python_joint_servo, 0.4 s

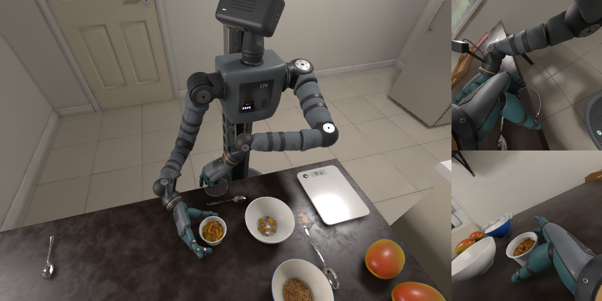R joints -6 18 27 101 86 -55 1, 457 -247 782, 39 84 -38, 92 -34 20, 96, tips 15 -12 123, 26 143 97, 4 106 125, -13 107 122, -28 104 102. L joints 76 -1 -96 103 64 -53 18, 264 -196 759, 0 0 -100, 0 100 0, 64, tips 15 7 124, 16 -100 125, 6 -44 74, -10 -40 66, -21 -39 60. Torso joints 597. Camera 764 -272 1464, -67 16 -73, 25 97 -1
right.servo_j([-0.103, 0.317, 0.474, 1.762, 1.509, -0.963, 0.022])
right.gripper.move(0.096)
right.move_thumb(0.015, -0.012, 0.123)
right.move_index(0.026, 0.143, 0.097)
right.move_middle(0.004, 0.106, 0.125)
right.move_ring(-0.013, 0.107, 0.122)
right.move_little(-0.028, 0.104, 0.102)
left.servo_j([1.322, -0.015, -1.668, 1.792, 1.114, -0.917, 0.320])
left.gripper.move(0.064)
left.move_thumb(0.015, 0.007, 0.124)
left.move_index(0.016, -0.100, 0.125)
left.move_middle(0.006, -0.044, 0.074)
left.move_ring(-0.010, -0.040, 0.066)
left.move_little(-0.021, -0.039, 0.060)
torso.move(0.597)

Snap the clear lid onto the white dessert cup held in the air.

right.move_ring(-0.013, 0.106, 0.121)
right.move_little(-0.028, 0.105, 0.102)
left.gripper.move(0.047)
left.move_thumb(0.015, -0.003, 0.124)
left.move_index(0.015, -0.089, 0.125)
